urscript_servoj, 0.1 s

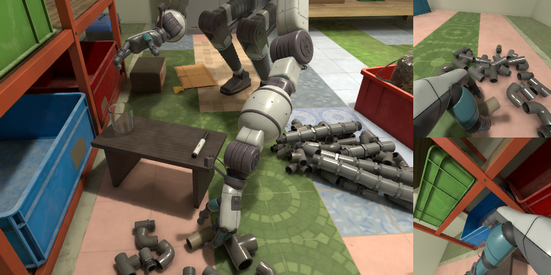R joints 46 26 -37 123 -31 -48 146, 735 -23 412, 68 71 -19, 67 -71 -22, 119, tips 21 -14 152, 30 130 154, 6 130 155. L joints 73 24 -12 43 25 -35 66, 926 471 47, 31 -46 -83, -48 -83 28, 34, tips 21 -20 153, 22 -95 155, 8 -54 93. Torso joints 24. Camera 1342 839 783, -62 -54 -58, -66 75 0
servoj([0.8064, 0.4496, -0.6480, 2.1415, -0.5434, -0.8388, 2.5445]) # right
rq_move(0) # right
set_thumb([0.021, -0.014, 0.152]) # right
set_index([0.030, 0.130, 0.154]) # right
set_middle([0.006, 0.130, 0.155]) # right
servoj([1.2809, 0.4144, -0.2110, 0.7560, 0.4380, -0.6149, 1.1513]) # left
rq_move(182) # left
set_thumb([0.021, -0.020, 0.153]) # left
set_index([0.022, -0.095, 0.155]) # left
set_middle([0.008, -0.054, 0.093]) # left
set_torso([0.024])

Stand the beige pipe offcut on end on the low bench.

servoj([0.8061, 0.4503, -0.6475, 2.1417, -0.5430, -0.8375, 2.5449]) # right
servoj([1.3118, 0.3887, -0.2170, 0.6819, 0.4225, -0.5724, 1.1459]) # left
set_middle([0.008, -0.055, 0.093]) # left
